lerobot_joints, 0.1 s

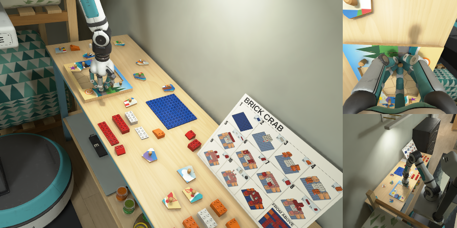R joints 26 42 120 5 18 -158, 459 -163 37, 0 0 -100, -60 80 0, 7, tips 0 -12 146, 13 -4 147, 7 10 147, -6 9 147, -10 -4 147. Torso joints 715. Base. Camera 71 -1067 792, 51 55 -67, 81 -56 16
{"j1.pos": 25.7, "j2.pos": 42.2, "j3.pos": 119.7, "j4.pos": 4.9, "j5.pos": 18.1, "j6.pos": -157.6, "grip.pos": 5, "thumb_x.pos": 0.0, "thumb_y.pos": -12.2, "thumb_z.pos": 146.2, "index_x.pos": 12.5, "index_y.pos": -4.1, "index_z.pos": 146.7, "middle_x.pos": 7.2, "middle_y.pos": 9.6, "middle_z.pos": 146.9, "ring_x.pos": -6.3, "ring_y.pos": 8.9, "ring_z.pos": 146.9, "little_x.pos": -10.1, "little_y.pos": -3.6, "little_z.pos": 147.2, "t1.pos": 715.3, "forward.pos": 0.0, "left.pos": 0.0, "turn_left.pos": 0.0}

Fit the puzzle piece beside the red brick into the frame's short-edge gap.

{"j1.pos": 25.8, "j2.pos": 42.2, "j3.pos": 119.7, "j4.pos": 5.0, "j5.pos": 18.1, "j6.pos": -157.7, "grip.pos": 0, "thumb_x.pos": 0.0, "thumb_y.pos": -4.2, "thumb_z.pos": 142.2, "index_x.pos": 0.5, "index_y.pos": -0.2, "index_z.pos": 139.7, "middle_x.pos": 0.2, "middle_y.pos": -1.5, "middle_z.pos": 139.8, "ring_x.pos": -0.3, "ring_y.pos": -2.2, "ring_z.pos": 139.9, "little_x.pos": 1.9, "little_y.pos": 1.4, "little_z.pos": 140.2, "t1.pos": 715.2, "forward.pos": 0.0, "left.pos": -0.2, "turn_left.pos": 0.0}
